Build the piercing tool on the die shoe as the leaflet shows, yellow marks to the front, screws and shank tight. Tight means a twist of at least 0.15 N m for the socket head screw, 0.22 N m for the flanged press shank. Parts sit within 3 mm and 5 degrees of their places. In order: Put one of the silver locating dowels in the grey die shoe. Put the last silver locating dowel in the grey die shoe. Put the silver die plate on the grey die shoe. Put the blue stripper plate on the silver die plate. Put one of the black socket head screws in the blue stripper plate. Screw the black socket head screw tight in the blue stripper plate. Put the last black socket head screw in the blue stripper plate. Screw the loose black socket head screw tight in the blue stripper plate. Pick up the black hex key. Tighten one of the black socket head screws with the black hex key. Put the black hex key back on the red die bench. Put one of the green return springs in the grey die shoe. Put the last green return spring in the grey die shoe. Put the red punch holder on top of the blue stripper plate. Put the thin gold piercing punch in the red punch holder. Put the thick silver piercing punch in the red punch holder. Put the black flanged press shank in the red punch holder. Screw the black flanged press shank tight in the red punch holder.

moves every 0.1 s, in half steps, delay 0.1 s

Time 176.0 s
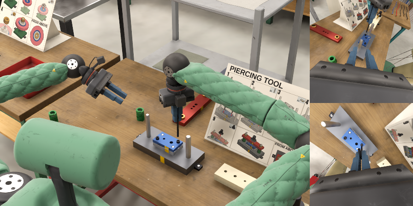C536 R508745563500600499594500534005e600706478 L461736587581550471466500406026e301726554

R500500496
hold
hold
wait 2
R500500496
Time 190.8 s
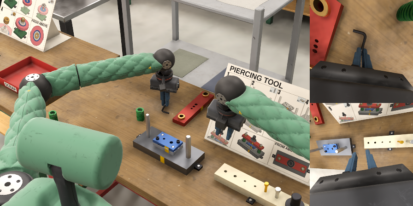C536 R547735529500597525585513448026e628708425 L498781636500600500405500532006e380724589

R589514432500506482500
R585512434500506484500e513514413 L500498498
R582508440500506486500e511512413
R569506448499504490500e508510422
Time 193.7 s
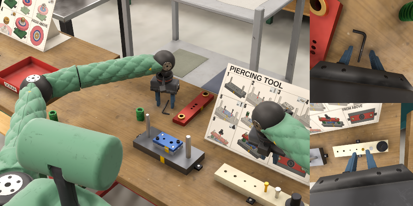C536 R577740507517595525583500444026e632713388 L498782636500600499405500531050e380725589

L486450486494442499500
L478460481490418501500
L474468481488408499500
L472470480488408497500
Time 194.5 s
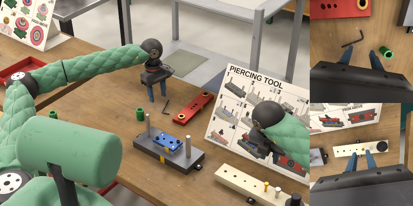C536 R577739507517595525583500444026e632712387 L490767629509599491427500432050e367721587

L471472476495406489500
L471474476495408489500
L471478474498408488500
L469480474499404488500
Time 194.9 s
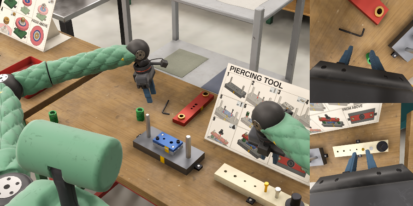C536 R577740507517595525583500444026e632713388 L484762624521598497485500401050e354720584

L469482474503408488500
L467486474505406489500e464490485
L467492472505406491500
L471500474505416493500
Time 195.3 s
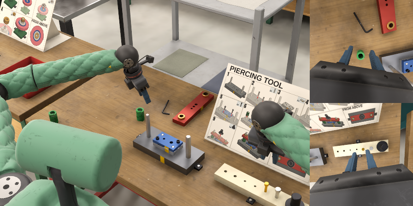C536 R577740507517595525583500444026e632713388 L478759619525596516551501414050e342719580

L480522483504450497500
L491528493502480498500
L496520498
hold
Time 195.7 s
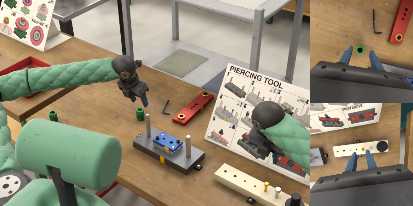C536 R577740507517595525583500444026e632713388 L473763616520594528581500441050e338720578

L499496496500500500500
hold
L500496498
hold
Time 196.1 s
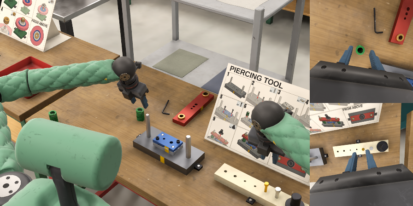C536 R577740507517595525583500444026e632713388 L473763616520594528581500441050e338720578

hold
hold
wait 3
L496498500
hold
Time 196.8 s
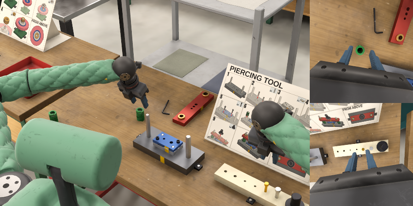C536 R577740507517595525583500444026e632713388 L473763616520594528581500441050e338720578

hold
L500496498
hold
L500510498
L500530498
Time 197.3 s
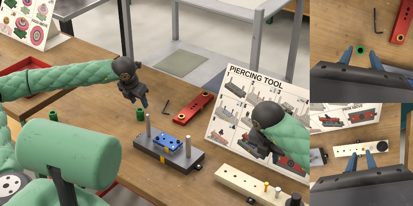C536 R577740507517595525583500444026e632713388 L473764616520594528581500441050e338720578

L498542498
L498542500
L498532500e509512505
L500522498e509506505
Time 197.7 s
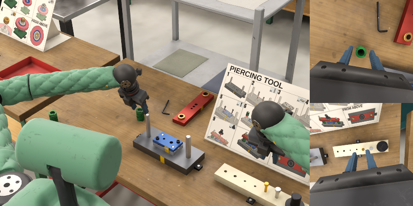C536 R577740507517595525583500444026e632713388 L473772616520594528581500441050e338723578

L500510498
hold
hold
L498496498500500500469
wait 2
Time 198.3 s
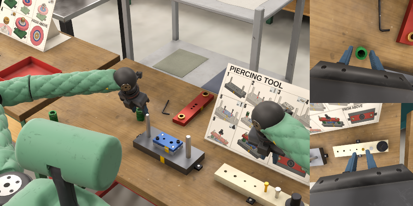C536 R577740507517595525583500444026e632713388 L473775616520594528581500441050e338724578

hold
hold
hold
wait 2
L500474498
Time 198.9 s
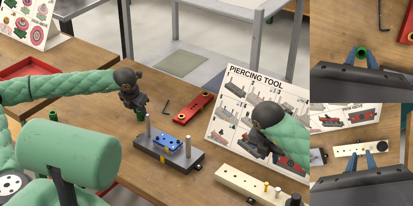C536 R577740507517595525583500444026e632713388 L473775616520594528581500441031e338724578

L503448492
L515424476
L528418455500502500500
L540420438500504500500e546470518
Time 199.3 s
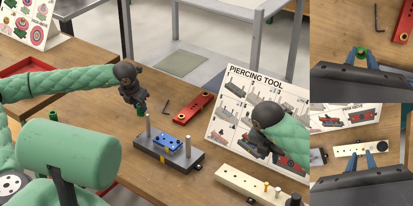C536 R577740507517595525583500444026e632713388 L474766614520594528581500441031e339721578

L547430427e552466519
L552440424500504500500
L552450420
L554450418500504500500
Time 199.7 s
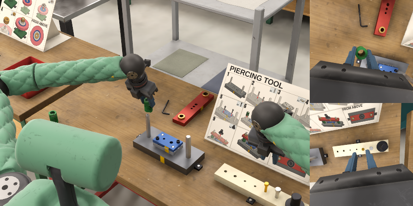C536 R577740507517595525583500444026e632714388 L484752600521594527580500439031e347714581

L555458414500504500500
L557462412500504500500e576476520
L557466414498504500500e574474517
L559468411498504500500e585472515
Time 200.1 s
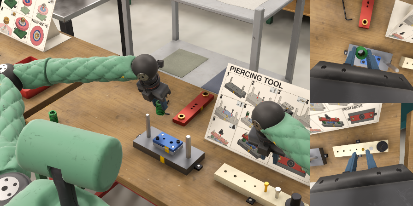C536 R577740507517595525583500444026e632713388 L496743583521594527578501437031e361709585

L557474410500504500500
L557478410500504500500
L555482416500504500500
L548492423500504498500
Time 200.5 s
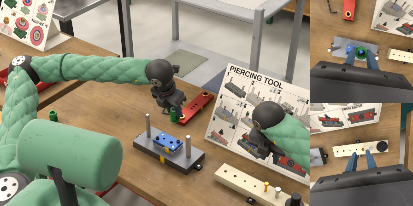C536 R577740507517595525583500444026e632713388 L509738564522594526576501435031e378703587

L538500434500504498500
L523514459
L511522479e524510503
L501516494
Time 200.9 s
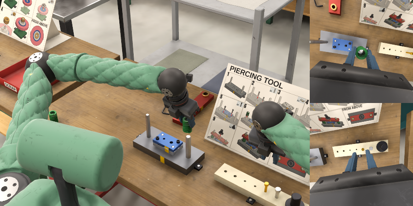C536 R577740507517595525583500444026e632713388 L518739551523594526575500433031e391701588

hold
hold
hold
hold
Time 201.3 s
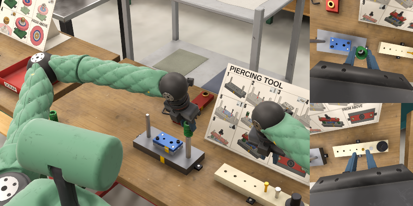C536 R577740507517595525583500444026e632713388 L518741550523594525575500433031e392702588

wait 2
R496496500
L496498500
hold
L496498500
L496496500
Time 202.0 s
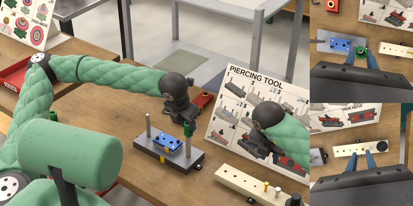C536 R577740507517595525583500444026e632713388 L518741550523594526575500433031e392702588

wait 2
L496500500
L496504500
L496506500
L498506500
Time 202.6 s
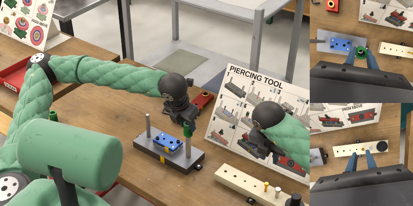C536 R577740507517595525583500444026e632713388 L518742551523594526575500433031e391702588

L498508498
L498508498
hold
hold
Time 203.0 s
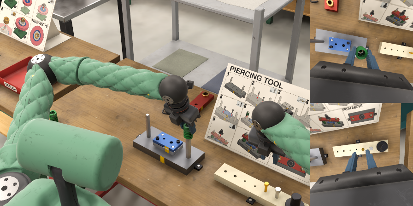C536 R577740507517595525583500444026e632713388 L518744550523594526575500433031e391704588

hold
L496516500
L496538500
L496554500
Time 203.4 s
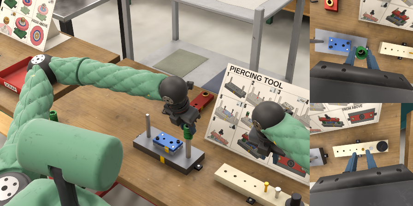C536 R577740507517595525583500444026e632713388 L518746550523594526575500433031e391704589

L496558500
L498560500e501532504
L496556498e504530502
L496546498
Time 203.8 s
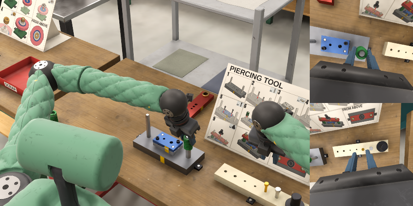C536 R577740507517595525583500444026e632713388 L518758551523594525575500433031e391711589

L496538500
L498520500
L498510500500500500500
hold
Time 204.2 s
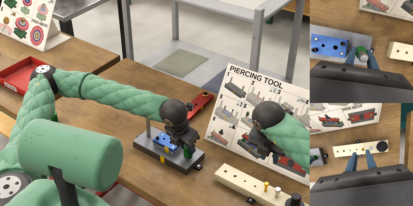C536 R577740507517595525583500444026e632713388 L518767551523594525575500433031e391716590

L496500498
hold
hold
L498500500500500500519
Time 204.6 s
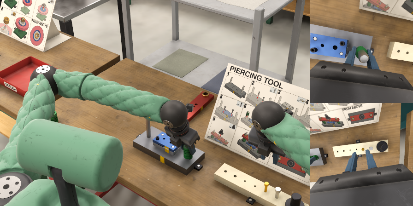C536 R577740507517595525583500444026e632713388 L518767550523594526575500433031e391716590

hold
hold
hold
hold
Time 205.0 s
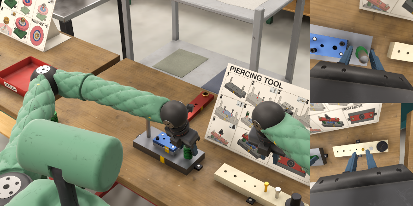C536 R577740507517595525583500444026e632713388 L518768551523594526575500433050e391716590

hold
L496492500
L496470500
L498442500
L498412498e504458497
